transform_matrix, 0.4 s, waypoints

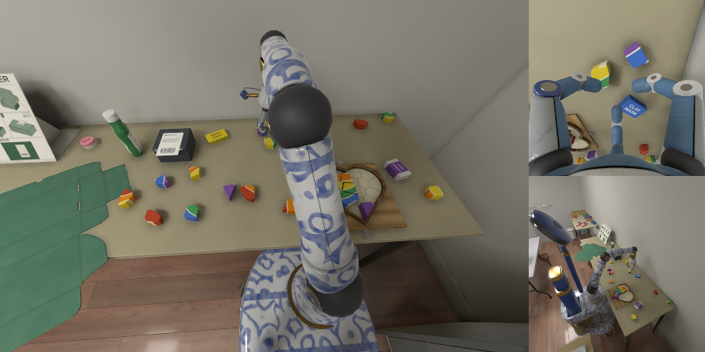R 574 87 72, -1 -1 -100, 77 -64 0, 46, tips 0 -31 132, 26 15 133, -27 16 133. Base. Camera 13 147 534, 59 -4 -81, -6 -100 0
matrix: 0.635 0.772 -0.009 0.574 0.772 -0.636 -0.005 0.087 -0.010 -0.004 -1.000 0.072; gripper: 0.046; thumb: 0.000 -0.031 0.132; index: 0.026 0.015 0.133; middle: -0.027 0.016 0.133
base: 0.000 0.000 0.000

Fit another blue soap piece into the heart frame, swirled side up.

matrix: 0.506 0.863 -0.007 0.603 0.863 -0.506 -0.003 0.115 -0.006 -0.005 -1.000 0.069
